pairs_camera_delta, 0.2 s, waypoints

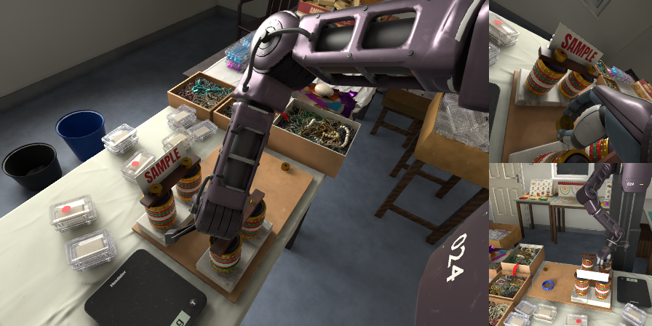R -93 133 628, -8 67 73, -28 -72 63, 20, tips 13 22 104, 20 55 106, 5 55 105, -8 36 47, -18 35 43. Base. Camera 693, 8 -68 -73

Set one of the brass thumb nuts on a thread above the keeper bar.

position x=+5 y=-7 z=-10 rotation rx=+0.7 ry=-6.5 rz=-7.1 grip=-15 thumb thumb_x=+2 thumb_y=+14 thumb_z=-4 index index_x=-1 index_y=-8 index_z=-2 middle middle_x=+0 middle_y=-6 middle_z=-2 ring ring_x=+0 ring_y=+0 ring_z=+0 little little_x=+0 little_y=-1 little_z=+0 | base forward=+0 left=+0 turn_left=+0.0
